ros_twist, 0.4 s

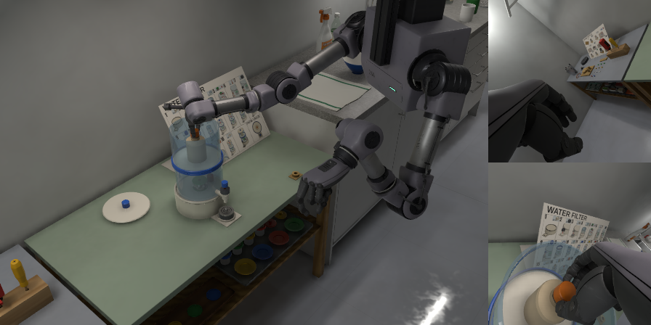R 642 -289 335, 0 0 -100, -36 -93 0, 27, tips 16 25 125, 22 68 125, 5 66 125, -12 43 56, -28 40 51. L 495 360 437, 25 26 -93, -97 -1 -26, 24, tips 15 -27 124, 22 -67 126, 5 -66 125, -11 -40 66, -27 -38 59. Base. Camera 945 1213 1245, -25 -78 -57, -95 33 -3

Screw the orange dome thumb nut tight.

right_twist: {linear: {x: 0.001, y: 0.000, z: 0.000}, angular: {x: 0.01, y: 0.01, z: 1.79}}
right_gripper: {position: 0.034}
right_thumb: {thumb_x: 0.000, thumb_y: -0.008, thumb_z: 0.000}
right_index: {index_x: 0.000, index_y: 0.011, index_z: 0.001}
right_middle: {middle_x: 0.000, middle_y: 0.012, middle_z: 0.002}
right_ring: {ring_x: 0.000, ring_y: 0.000, ring_z: 0.000}
right_little: {little_x: 0.000, little_y: 0.000, little_z: 0.000}
left_twist: {linear: {x: 0.000, y: 0.000, z: 0.000}, angular: {x: 0.00, y: 0.00, z: 0.00}}
left_gripper: {position: 0.025}
left_thumb: {thumb_x: 0.000, thumb_y: 0.000, thumb_z: 0.000}
left_index: {index_x: 0.000, index_y: 0.000, index_z: 0.000}
left_middle: {middle_x: 0.000, middle_y: 0.000, middle_z: 0.000}
left_ring: {ring_x: 0.000, ring_y: 0.000, ring_z: 0.000}
left_little: {little_x: 0.000, little_y: 0.000, little_z: 0.000}
cmd_vel: {linear: {x: 0.000, y: 0.000}, angular: {z: 0.000}}
